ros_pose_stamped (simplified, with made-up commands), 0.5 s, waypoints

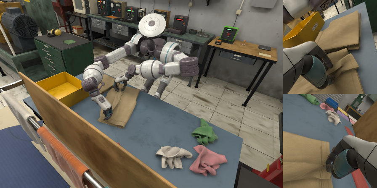R 907 149 54, 1 3 -100, 10 99 3, 0, tips 23 53 151, 30 70 154, 6 66 152. L 579 -27 24, 2 -2 -100, -56 82 -3, 23, tips 21 -38 152, 30 -81 154, 6 -81 154. Base. Camera 1371 751 825, -65 -45 -61, -60 80 5
right_pose: {position: {x: 0.9065, y: 0.1485, z: 0.0535}, orientation: {x: 0.051, y: 0.999, z: 0.015, w: 0.003}}
right_gripper: {position: 0.0000}
right_thumb: {thumb_x: 0.0226, thumb_y: 0.0530, thumb_z: 0.1508}
right_index: {index_x: 0.0302, index_y: 0.0700, index_z: 0.1539}
right_middle: {middle_x: 0.0065, middle_y: 0.0660, middle_z: 0.1520}
left_pose: {position: {x: 0.5795, y: -0.0270, z: 0.0244}, orientation: {x: -0.296, y: 0.955, z: -0.012, w: 0.005}}
left_gripper: {position: 0.0227}
left_thumb: {thumb_x: 0.0214, thumb_y: -0.0382, thumb_z: 0.1524}
left_index: {index_x: 0.0299, index_y: -0.0813, index_z: 0.1542}
left_middle: {middle_x: 0.0059, middle_y: -0.0812, middle_z: 0.1541}
base: {forward: 0.0000, left: 0.0000, turn_left: 0.000}

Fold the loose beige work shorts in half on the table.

right_pose: {position: {x: 0.9067, y: 0.1490, z: 0.0535}, orientation: {x: 0.052, y: 0.999, z: 0.015, w: 0.003}}
right_thumb: {thumb_x: 0.0249, thumb_y: 0.0731, thumb_z: 0.1418}
right_index: {index_x: 0.0294, index_y: 0.0530, index_z: 0.1469}
right_middle: {middle_x: 0.0067, middle_y: 0.0615, middle_z: 0.1498}
left_pose: {position: {x: 0.5555, y: 0.0226, z: 0.0226}, orientation: {x: -0.223, y: 0.975, z: -0.011, w: 0.004}}
left_gripper: {position: 0.0243}
left_thumb: {thumb_x: 0.0214, thumb_y: -0.0362, thumb_z: 0.1533}
base: {forward: 0.0000, left: 0.0001, turn_left: 0.000}
